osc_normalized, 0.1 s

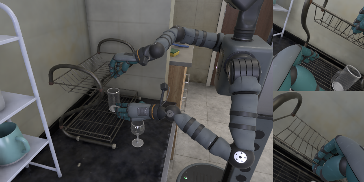R 558 137 289, 47 0 -88, 88 1 47, 0, tips 15 40 123, 21 50 124, 4 53 125, -12 54 122, -27 50 109. L 481 168 163, 61 -69 -39, -78 -61 -14, 95, tips 15 9 124, 21 -101 126, 4 -102 125, -13 -103 122, -28 -102 104. Camera 242 856 631, 25 -84 -48, -96 -28 0

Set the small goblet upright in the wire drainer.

[0.000, 0.000, 0.000, 0.000, 0.000, 0.000, 0.99, 0.000, 0.000, 0.000, 0.000, 0.000, 0.000, 0.000, 0.000, 0.000, 0.000, 0.000, 0.000, 0.000, 0.000, 0.000, -0.108, 0.104, -0.009, -0.029, 0.028, 0.006, -0.98, 0.000, 0.000, 0.000, 0.000, 0.000, 0.000, 0.000, 0.000, 0.000, 0.000, 0.000, 0.000, 0.000, 0.000, 0.000]
